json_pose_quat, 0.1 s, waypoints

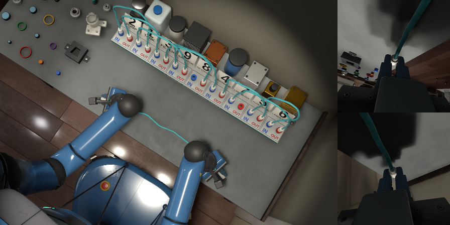R 382 -260 53, -3 -53 -84, 95 -29 15, 12. L 399 239 53, -3 53 -85, -95 -27 -14, 13. Base. Camera 274 -115 1497, 14 9 -99, 52 -86 0
{"right": {"position": [0.382, -0.260, 0.053], "rotation": [0.219, 0.784, 0.555, -0.172], "gripper": 0.012}, "left": {"position": [0.399, 0.239, 0.053], "rotation": [0.217, -0.777, 0.565, 0.174], "gripper": 0.013}, "base": [0.000, 0.000, 0.000]}

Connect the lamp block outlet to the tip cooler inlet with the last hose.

{"right": {"position": [0.413, -0.253, 0.093], "rotation": [0.153, 0.910, 0.383, -0.040], "gripper": 0.000}, "left": {"position": [0.419, 0.205, 0.093], "rotation": [0.140, -0.901, 0.408, 0.045], "gripper": 0.000}, "base": [0.000, 0.000, 0.001]}
